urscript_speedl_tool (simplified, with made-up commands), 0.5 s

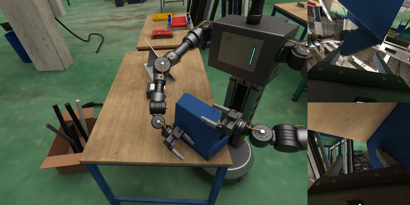R 104 786 520, 68 53 -51, 59 0 80, 100. L 200 553 552, -74 0 67, -67 -1 -74, 94. Base. Camera 1633, -6 65 76, 100 9 0

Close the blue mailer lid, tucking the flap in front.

right: speedl(in_tool([0.000, 0.000, 0.000, 0.00, 0.00, 0.00]), a=5)
right: rq_move(22)
left: speedl(in_tool([0.099, -0.075, 0.000, 0.15, 0.15, 0.03]), a=5)
left: rq_move(62)
set_base([0.000, 0.000, 0.000])
